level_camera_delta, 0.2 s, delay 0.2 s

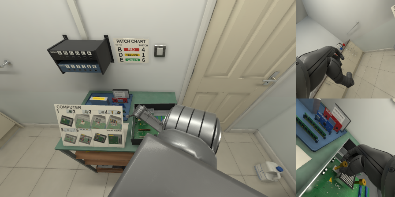R -71 692 491, -1 100 2, -9 -2 100, 12, tips 12 26 104, 20 50 105, 5 50 105, -8 34 48, -18 34 44. L -564 396 -104, -40 91 14, 71 40 -58, 28, tips 13 -11 91, 13 -67 92, 5 -36 62, -8 -34 55, -18 -33 50. Base. Head -60 46. Camera 773, 0 72 70, 100 0 0

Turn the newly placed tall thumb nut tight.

R500500499499422500506t500497500i500504500m500504500r500500501l500500500 L500500500500500500501t499501500i500500500m500500500l500500500 B500500500 E501500
